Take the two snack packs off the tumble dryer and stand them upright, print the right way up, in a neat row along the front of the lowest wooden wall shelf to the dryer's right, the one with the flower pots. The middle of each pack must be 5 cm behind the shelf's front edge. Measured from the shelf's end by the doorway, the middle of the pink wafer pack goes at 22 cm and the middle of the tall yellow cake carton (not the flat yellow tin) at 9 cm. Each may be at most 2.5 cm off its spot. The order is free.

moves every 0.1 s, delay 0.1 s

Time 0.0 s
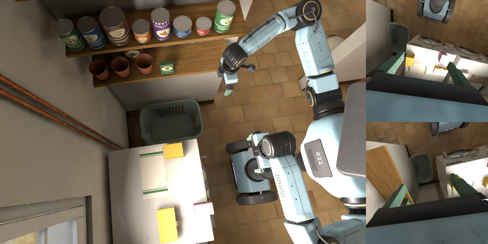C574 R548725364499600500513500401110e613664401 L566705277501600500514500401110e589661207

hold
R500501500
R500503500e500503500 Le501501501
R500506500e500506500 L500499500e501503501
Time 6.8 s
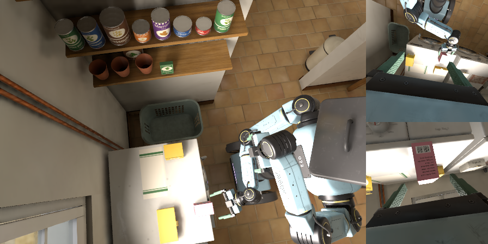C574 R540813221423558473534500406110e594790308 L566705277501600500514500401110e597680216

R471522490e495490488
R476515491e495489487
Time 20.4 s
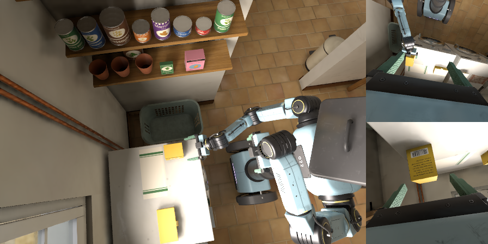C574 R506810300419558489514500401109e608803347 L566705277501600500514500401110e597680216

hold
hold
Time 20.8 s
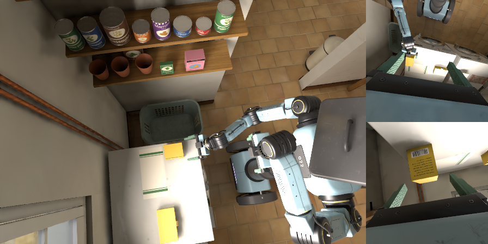C574 R506810300419558489514500401109e608803347 L566705277501600501514500401110e597680216

R489511506
R478518504
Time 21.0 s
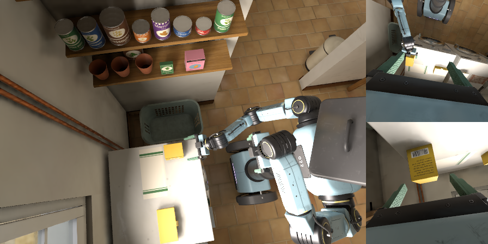C574 R505812301419558489514501401109e607803347 L566705277501600501514500401110e597680216

R468525499
R466525496
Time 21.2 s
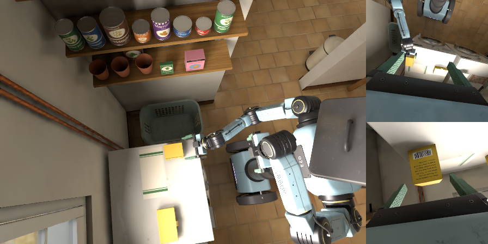C574 R499816301419558489514500401109e604802345 L566705277501600500514500401110e597680216

R470521496500500501500
R478514496
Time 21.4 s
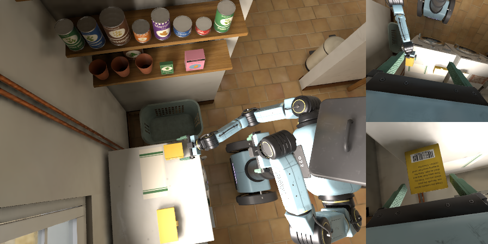C574 R493821301419558489514500401109e602801344 L566705277501600500514500401110e597680216

R485509497
R492504498
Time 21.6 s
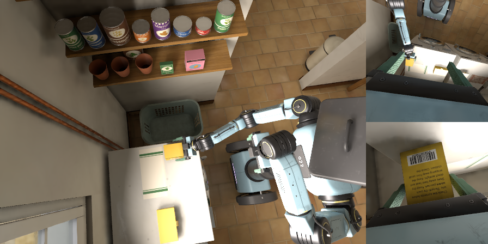C574 R487825300419557489513500401109e598798340 L566705277501600500514500401110e597680216

hold
R500500500
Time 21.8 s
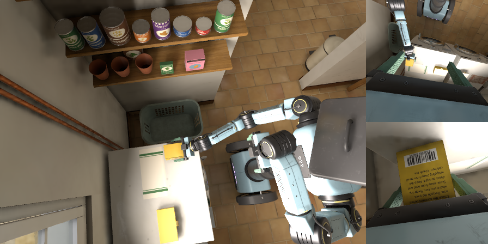C574 R486825300419557489514500401109e597798340 L566705277501600500514500401110e597680216

R500500500500500500460
hold
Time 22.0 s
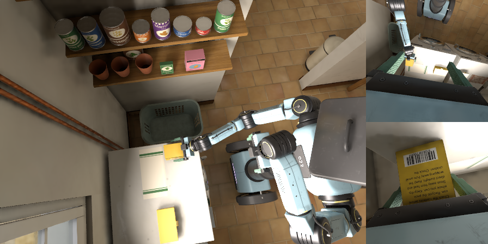C574 R486825300419557489514500401109e597798340 L566705277501600500514500401110e597680216

R500500500
hold
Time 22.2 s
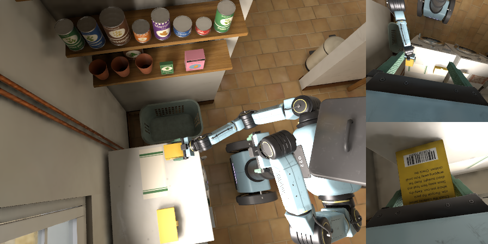C574 R486825300419557489514500401091e597798340 L566705277501600500514500401110e597680216

hold
hold
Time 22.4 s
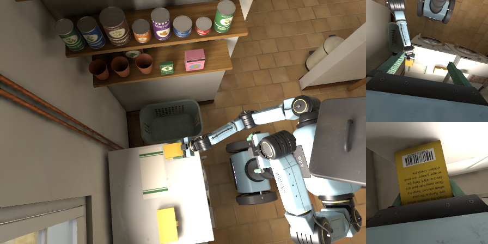C574 R486825300419557489514500401078e597798340 L566705277501600501514500401110e597680216

hold
hold
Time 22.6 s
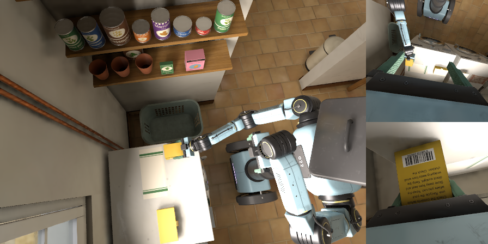C574 R486825300419557489514500401078e597798340 L566705277501600501514500401110e597680216

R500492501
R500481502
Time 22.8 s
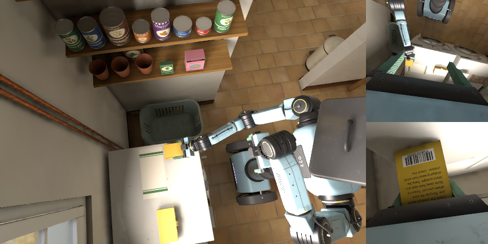C574 R486825300419557489514500401078e597798340 L566705277501600501514500401110e597680216

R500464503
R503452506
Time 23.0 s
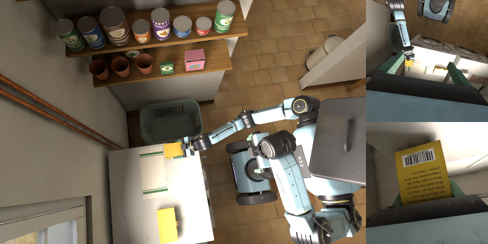C574 R486820300419558489514501401078e596797341 L566705277501600500514500401110e597680216

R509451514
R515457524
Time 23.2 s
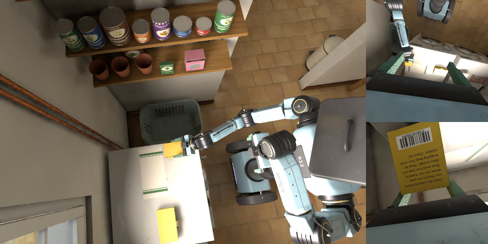C574 R487812301419557489514500401080e595796342 L566705277501600501514500401110e597680216

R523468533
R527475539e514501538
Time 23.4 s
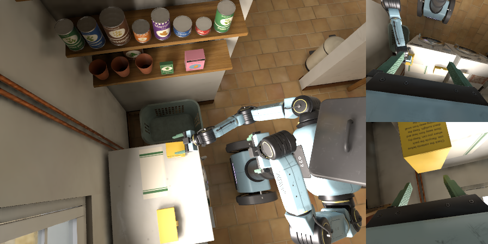C574 R490802306419557489513500401080e596796347 L566705277501600501514500401110e597680216

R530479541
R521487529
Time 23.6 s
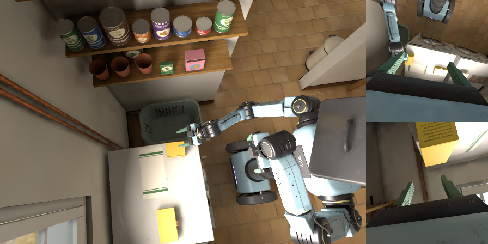C574 R496796315419557489514500401069e599796355 L566705277501600501514500401110e597680216

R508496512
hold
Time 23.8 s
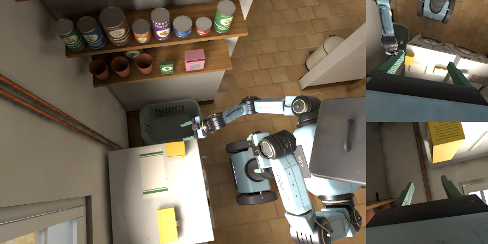C574 R502792322418557489514500401069e603796362 L566705277501600500514500401110e597680216

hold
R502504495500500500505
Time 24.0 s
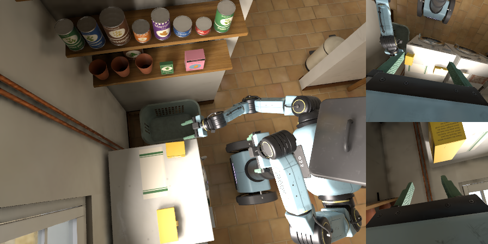C574 R501792322419557489514500401069e603796362 L566705277501600501514500401110e597680216

R505510488500501500520
R509520478
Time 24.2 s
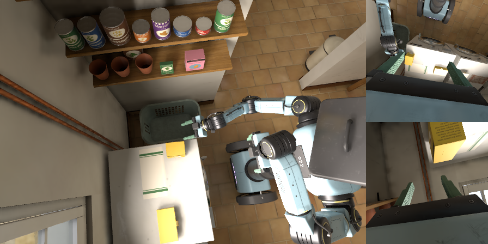C574 R502793321419557489514500401072e603797362 L566705277501600500514500401110e597680216

R512527470500501500518
R514530466500502500500
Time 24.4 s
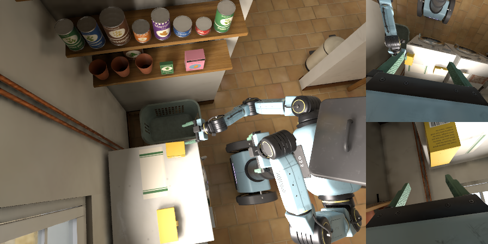C574 R504798315419557490513500401096e606800356 L566705277501600500514500401110e597680216

R513529468500502500506
R510522475
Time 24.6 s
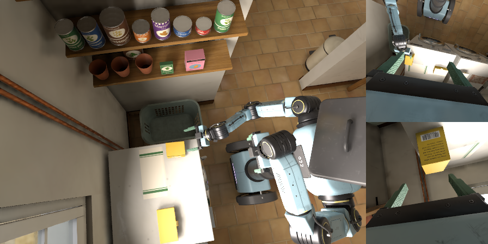C574 R506803309418557491511500401104e607802353 L566705277501600500514500401110e597680216

R506513485499501500500
R503507493
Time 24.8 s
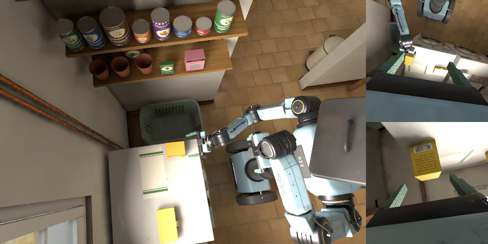C574 R508808303418557492511500401109e610804349 L566705277501600500514500401110e597680216

R501503498
hold
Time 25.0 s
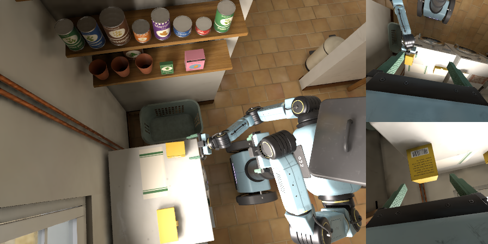C574 R509810302418557492510500400109e611805347 L566705277501600500514500401110e597680216

hold
hold
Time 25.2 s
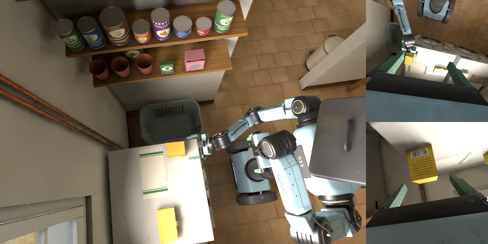C574 R509810301418557492510500400109e611805347 L566705277501600500514500401110e597680216

hold
R500499500
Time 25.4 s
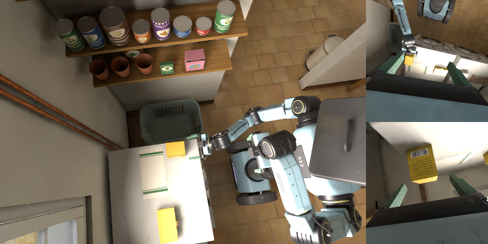C574 R509811301418557492510500400109e611805347 L566705277501600500514500401110e597680216

hold
hold
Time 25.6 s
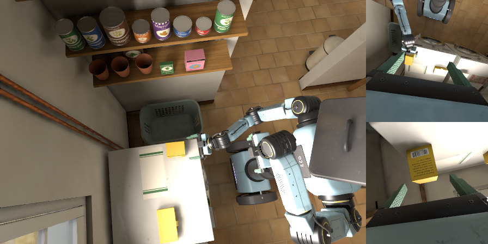C574 R509810301418557492510500400109e611805347 L566705277501600501514500401110e597680216

hold
R494505500
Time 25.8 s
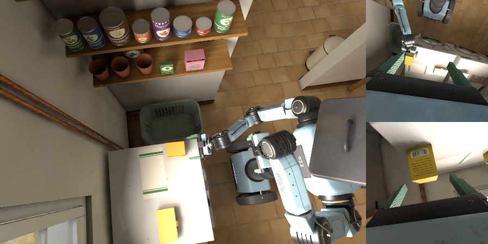C574 R509810301418557492510500401109e611805347 L566705277501600501514500401110e597680216

R488511501500501500500
R478519502
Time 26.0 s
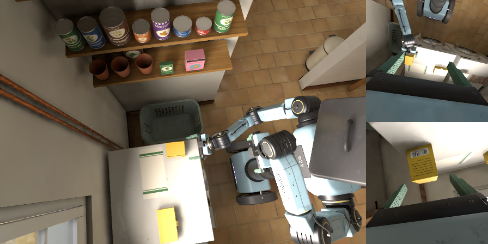C574 R508811301418557492510500400109e610805347 L566705277501600501514500401110e597680216

R469526502500502500500
R466524500
